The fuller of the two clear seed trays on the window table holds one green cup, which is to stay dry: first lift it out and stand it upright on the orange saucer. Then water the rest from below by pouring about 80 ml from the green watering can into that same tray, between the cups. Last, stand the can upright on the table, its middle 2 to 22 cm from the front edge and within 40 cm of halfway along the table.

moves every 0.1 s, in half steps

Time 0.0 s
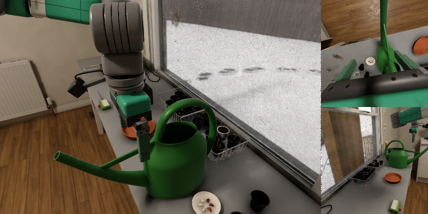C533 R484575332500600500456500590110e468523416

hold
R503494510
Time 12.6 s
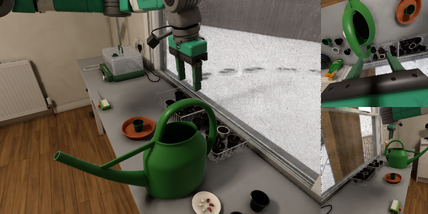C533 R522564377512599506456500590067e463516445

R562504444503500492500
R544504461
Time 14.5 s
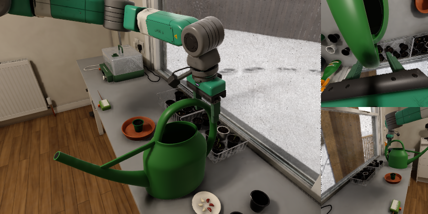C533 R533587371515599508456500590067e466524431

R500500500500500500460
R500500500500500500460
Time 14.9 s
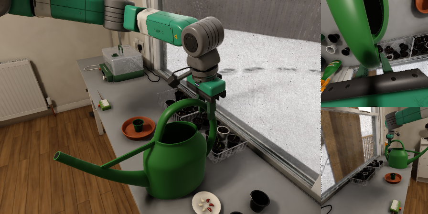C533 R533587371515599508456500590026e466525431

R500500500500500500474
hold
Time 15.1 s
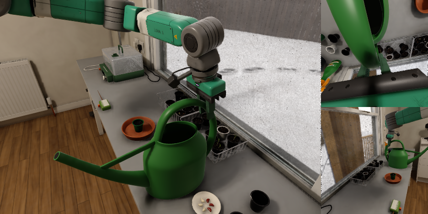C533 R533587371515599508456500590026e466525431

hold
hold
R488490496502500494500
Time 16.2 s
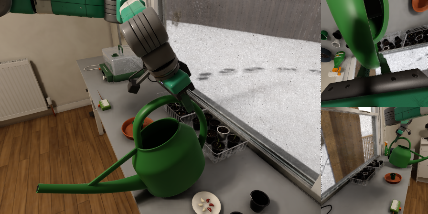C533 R516573363544587521456500590026e467518434

R459444478508508483500
R487432490506518489500
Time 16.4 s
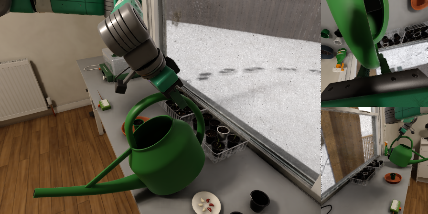C533 R512568361551583523458500591026e467515433

R518422504503524492500e497452526
R534416514501526496500e493448538
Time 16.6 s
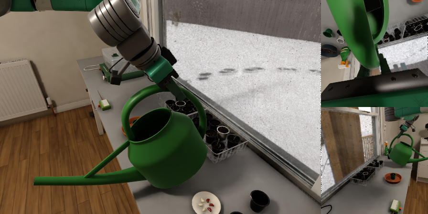C533 R512561361554582520466499594026e467511435

R540418516501528493500e489450543
R541422519499532494500
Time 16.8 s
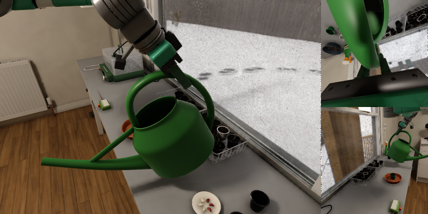C533 R516553362558580515475500597026e466506438

R543432523499534494500
R541450525501536496500
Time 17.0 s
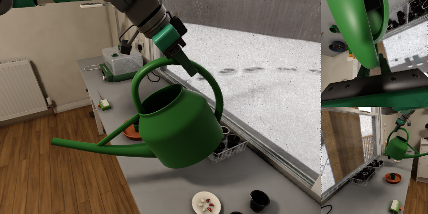C533 R520547365561579508487500599026e464503444

R541466525501538496500e476488557
R539482528498538496500e473496557
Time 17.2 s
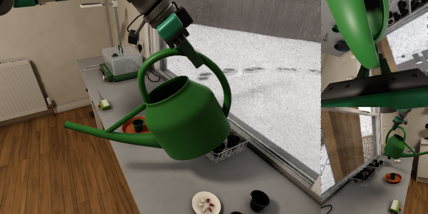C533 R524543367563578501500499600026e462502449

R536494528498538499500e472504555
R533500529498538499500e472510552
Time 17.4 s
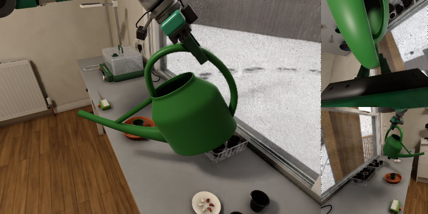C533 R528543370563577492513500599026e459502455

R533500529500538497500
R532500530500538500500
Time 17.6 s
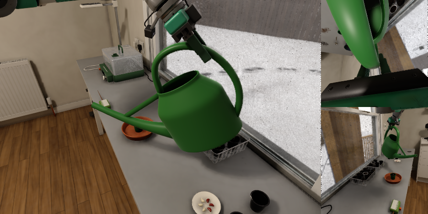C533 R531543372563576483526500597026e456504460

R533500529500538500500
R533500529498538499500
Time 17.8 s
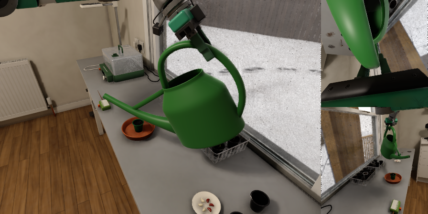C533 R534543375560576475539500592026e454505463

R532500530498538499500
R529500531500536500500e485510519
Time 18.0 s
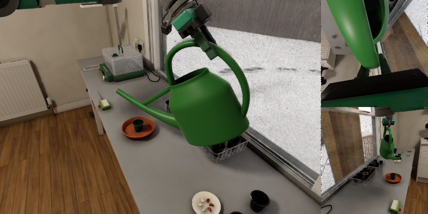C533 R537544378557575466551500586026e452508466

R532498527500536497500e491510511
R533500529498536496500e495514506
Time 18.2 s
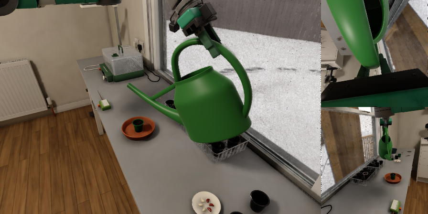C533 R540544380553574459561500579026e451509468

R531500532500538500500
R532496530500536497500
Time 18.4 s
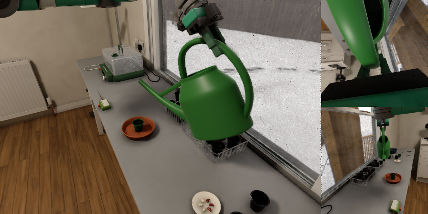C533 R543544383546574452571501570026e451511468

R531500529499536494500
R529500528500534497500
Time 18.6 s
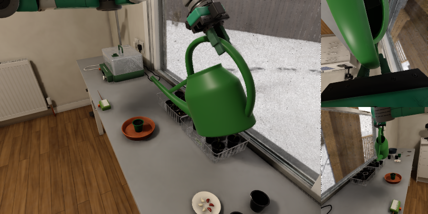C533 R546544386542573446580499561026e451514467

R526500528500532500500
R523498523498528499500
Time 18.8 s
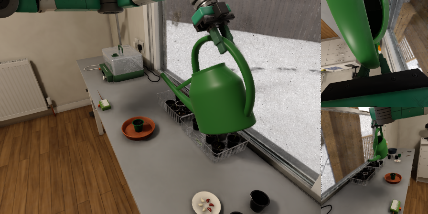C533 R549544389534573441586500551026e453515464

R518500519497522498500
R513498513498516499500e516496480
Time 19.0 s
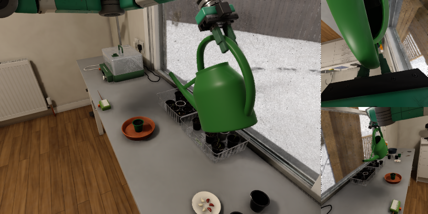C533 R551545391530572437590500543026e455517462

R510498510500510500500e512494484
Re507492491
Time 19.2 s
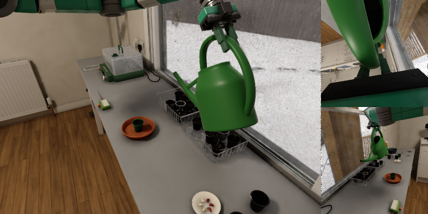C533 R552545392527571436592500539026e456517460

R502498504502502501500
R500496500
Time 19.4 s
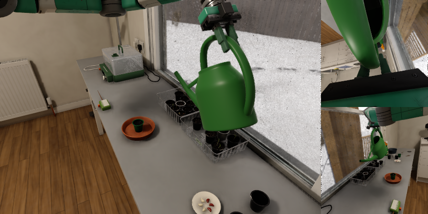C533 R552545392527572436592500538026e456517460

hold
hold
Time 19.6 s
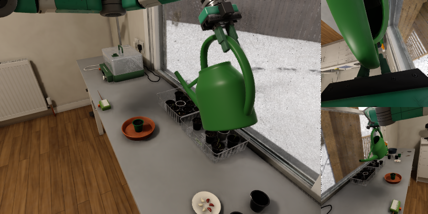C533 R552545392527572435592500538026e456517459

R496496512497500498500
R493492522491500495500
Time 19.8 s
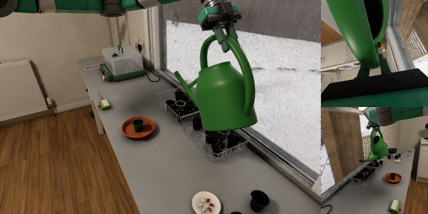C533 R552545392527571435592500538026e456517460

R488492531488500496500
R489492530487500497500
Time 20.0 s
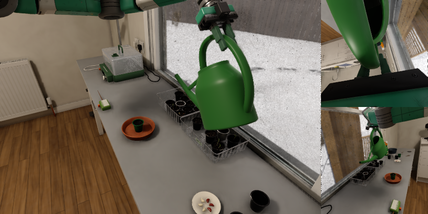C533 R551544395529567432592500538026e453520463

R491496528490500497500e480518522
R493496525491500495500e478516521
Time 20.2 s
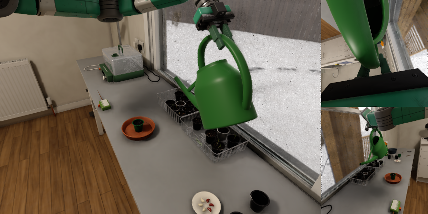C533 R550544398529564429592500538026e451522465

R493496522492500497500e481514518
R492496519491500498500e483514515
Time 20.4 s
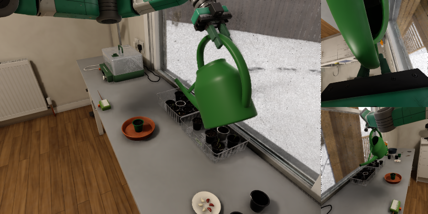C533 R549544400530561427592499538026e449524467

R491496521491500498500e483516515
R492496519492500497500e485516513
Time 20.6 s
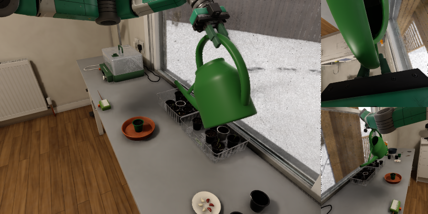C533 R548544401531559426592500538026e448526468

R494496518494500498500e486512512
R496494515494500498500e488510509
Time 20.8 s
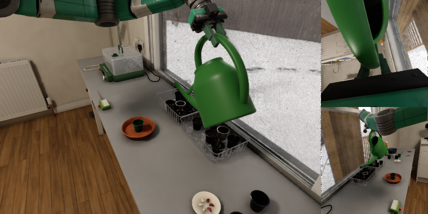C533 R547544404532557424592500538026e446527469

Re492508504
hold
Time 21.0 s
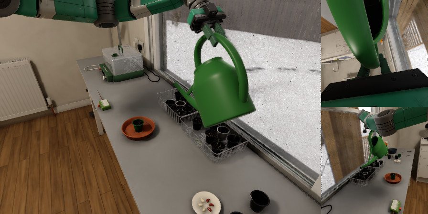C533 R547544405532556423592500538026e446528470

R500498500498500499500
hold
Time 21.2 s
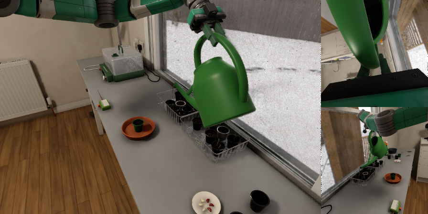C533 R547544404532555423592500538026e446528470

hold
hold
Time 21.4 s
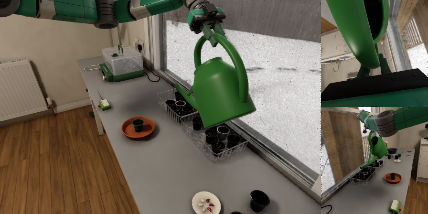C533 R547544404532555423592500538026e445528470

R502496501
hold
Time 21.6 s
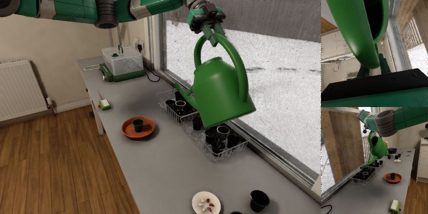C533 R547544404532555423592500538026e446528470

hold
hold
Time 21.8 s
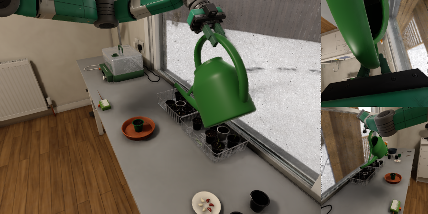C533 R547544404532555423592500538026e446528470

hold
hold
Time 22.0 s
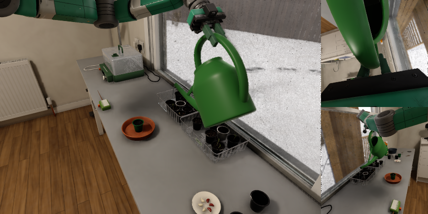C533 R547544404532555423592500538026e446528470

hold
hold
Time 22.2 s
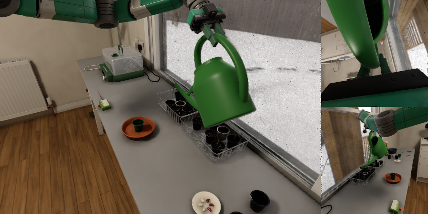C533 R547544405532555423592500538026e446528470

hold
hold
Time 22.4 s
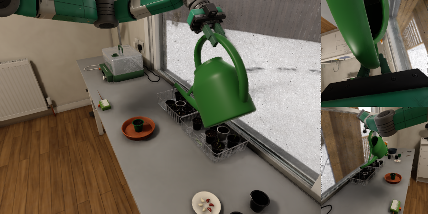C533 R547544404532555423592500538026e446528470

hold
hold
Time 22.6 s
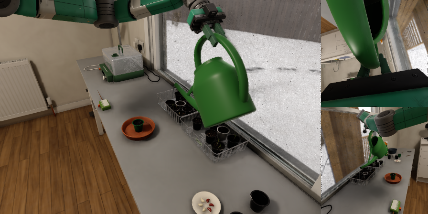C533 R547544404532555423592500538026e446528470

hold
hold
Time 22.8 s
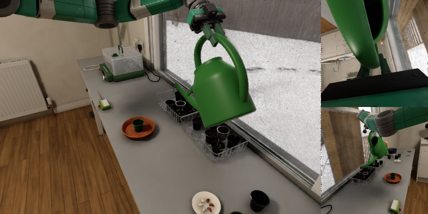C533 R547544404532555423592500538026e446528470

hold
hold
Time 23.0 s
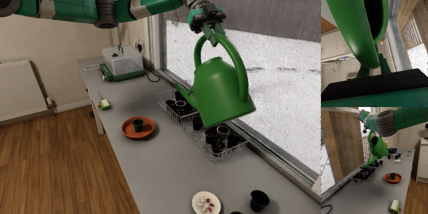C533 R547544404532555423592500538026e446528470

hold
hold
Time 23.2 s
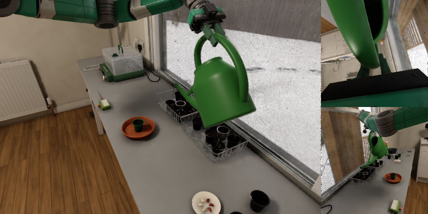C533 R547544404532555423592500538026e446528470

hold
hold
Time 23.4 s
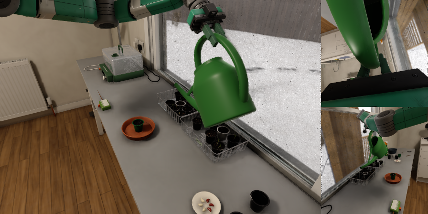C533 R547544404532555423592500538026e446528470

hold
hold
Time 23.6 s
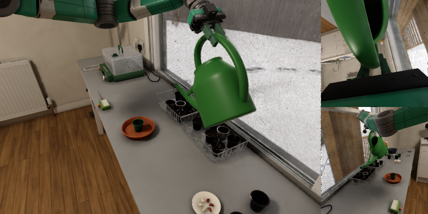C533 R547544404532555423592500538026e446528470

hold
hold
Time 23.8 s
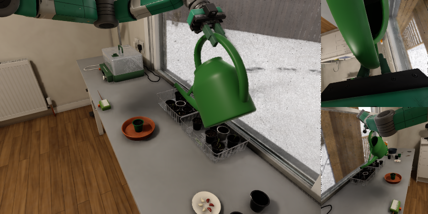C533 R547544405532555423592500538026e446528470

hold
hold
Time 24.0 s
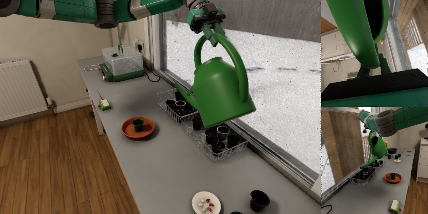C533 R547544404532555423592500538026e446528470

hold
hold
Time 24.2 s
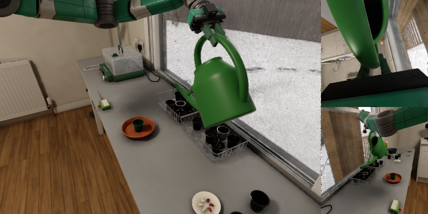C533 R547544405532555423592500538026e446528470

hold
hold
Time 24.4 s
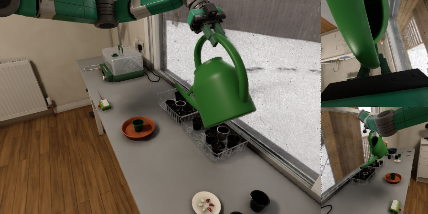C533 R547544404532555423592500538026e446528470

hold
hold
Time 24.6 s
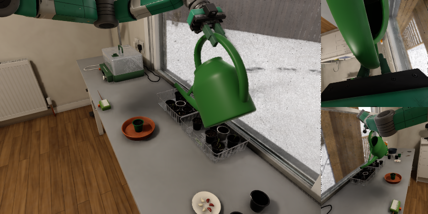C533 R547544405532555423592500538026e446528470

hold
hold
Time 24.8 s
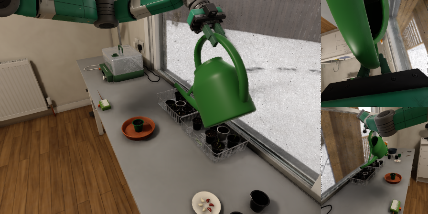C533 R547544404532555423592500538026e446528470

hold
hold
